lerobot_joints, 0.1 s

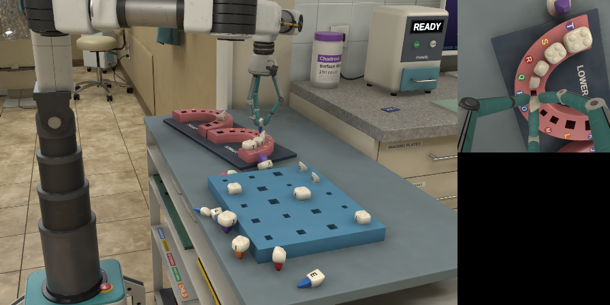R joints 92 29 -98 80 -89 82 82, 580 -68 89, 0 0 -100, -86 51 0, 12, tips 0 -11 199, 12 7 199, -10 6 199. Torso joints 366. Base. Camera 66 -1328 527, 29 88 -37, 95 -31 2
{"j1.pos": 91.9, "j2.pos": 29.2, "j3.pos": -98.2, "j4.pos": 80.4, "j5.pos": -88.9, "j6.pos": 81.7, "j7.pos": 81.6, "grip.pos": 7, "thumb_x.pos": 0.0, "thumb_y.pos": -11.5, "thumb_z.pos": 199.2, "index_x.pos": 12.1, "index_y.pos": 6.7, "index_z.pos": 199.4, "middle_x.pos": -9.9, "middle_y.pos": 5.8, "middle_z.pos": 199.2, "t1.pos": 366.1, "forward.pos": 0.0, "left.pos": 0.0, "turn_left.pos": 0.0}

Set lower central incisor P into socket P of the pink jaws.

{"j1.pos": 90.6, "j2.pos": 28.5, "j3.pos": -98.6, "j4.pos": 79.2, "j5.pos": -89.5, "j6.pos": 80.8, "j7.pos": 81.1, "grip.pos": 0, "thumb_x.pos": 0.0, "thumb_y.pos": -3.8, "thumb_z.pos": 196.9, "index_x.pos": 0.6, "index_y.pos": -0.9, "index_z.pos": 195.2, "middle_x.pos": 0.2, "middle_y.pos": 0.0, "middle_z.pos": 195.2, "t1.pos": 366.1, "forward.pos": 0.0, "left.pos": 0.1, "turn_left.pos": 0.0}
